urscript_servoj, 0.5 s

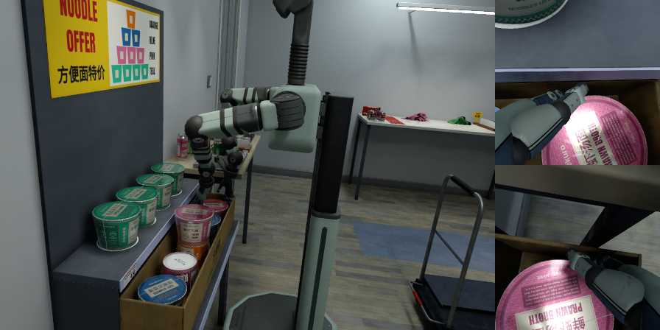R joints 88 24 32 118 31 39 121, 358 -163 150, 57 46 -68, -37 -59 -71, 35, tips 57 74 73, 28 118 84, 5 124 91, -19 119 84. L joints 77 1 53 85 25 10 35, 376 -128 162, -37 -74 -56, -61 -25 75, 37, tips 57 -74 73, 28 -119 83, 5 -127 88, -19 -120 85. Torso joints 791. Base. Camera 57 1338 773, 11 -95 -29, -99 -13 7
servoj([1.5400, 0.4184, 0.5512, 2.0640, 0.5460, 0.6770, 2.1156]) # right
rq_move(145) # right
set_thumb([0.057, 0.074, 0.073]) # right
set_index([0.028, 0.118, 0.084]) # right
set_middle([0.005, 0.124, 0.091]) # right
set_ring([-0.019, 0.119, 0.084]) # right
servoj([1.3518, 0.0149, 0.9271, 1.4772, 0.4371, 0.1809, 0.6170]) # left
rq_move(139) # left
set_thumb([0.057, -0.074, 0.073]) # left
set_index([0.028, -0.119, 0.083]) # left
set_middle([0.005, -0.127, 0.088]) # left
set_ring([-0.019, -0.120, 0.085]) # left
set_torso([0.791])
set_base([0.000, 0.000, 0.0000])

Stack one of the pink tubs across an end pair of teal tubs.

servoj([1.4923, 0.3939, 0.5548, 1.9975, 0.5200, 0.6666, 2.0953]) # right
rq_move(166) # right
set_thumb([0.057, 0.074, 0.072]) # right
set_index([0.027, 0.108, 0.093]) # right
set_middle([0.005, 0.120, 0.095]) # right
set_ring([-0.017, 0.105, 0.096]) # right
servoj([1.3082, -0.0104, 0.9084, 1.4265, 0.4136, 0.1851, 0.6009]) # left
rq_move(165) # left
set_index([0.027, -0.112, 0.089]) # left
set_middle([0.005, -0.116, 0.097]) # left
set_ring([-0.018, -0.112, 0.091]) # left
set_base([0.000, 0.000, -0.0003])
